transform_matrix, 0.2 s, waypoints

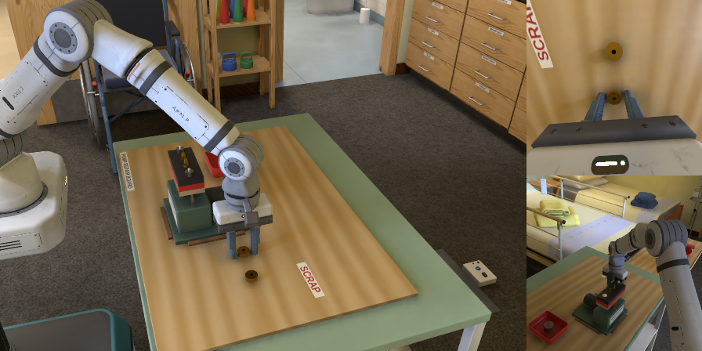R 551 -345 25, -1 0 -100, -100 -4 1, 36. Base. Camera 367 -1162 746, 23 81 -54, 96 -27 0
matrix: 0.043 -0.999 -0.006 0.551 -0.999 -0.043 0.000 -0.345 0.000 0.006 -1.000 0.025; gripper: 0.036
base: 0.000 0.000 0.000

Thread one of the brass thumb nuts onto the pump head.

matrix: 0.042 -0.999 -0.005 0.551 -0.999 -0.043 0.005 -0.345 -0.005 0.004 -1.000 0.024; gripper: 0.000
